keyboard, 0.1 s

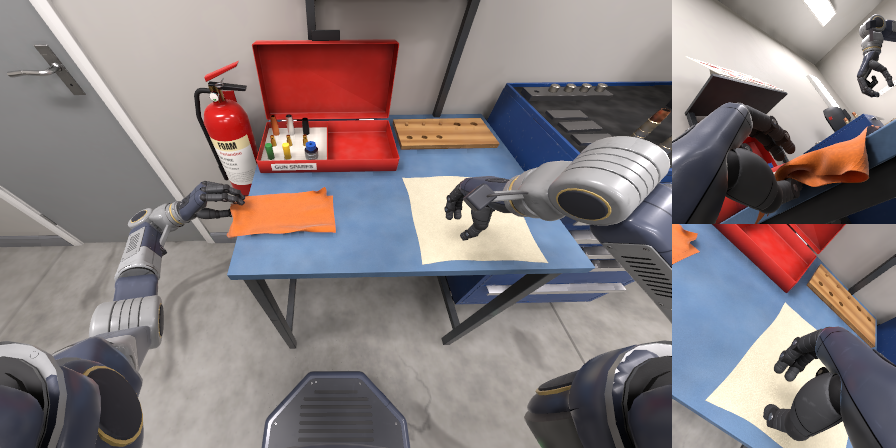R 242 380 297, 0 100 -1, -12 1 99, 35, tips 15 22 124, 24 72 125, 6 72 126, -10 40 66, -21 39 59. L -251 473 429, 92 34 21, -34 94 -7, 24, tips 15 -27 124, 23 -66 125, 6 -67 126, -10 -40 66, -22 -39 60. Base. Head 0 52. Camera 1340, 0 79 61, 100 0 0

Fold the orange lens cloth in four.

L> x8 thumb 0 -2 0 index 0 2 0 middle 0 3 -1
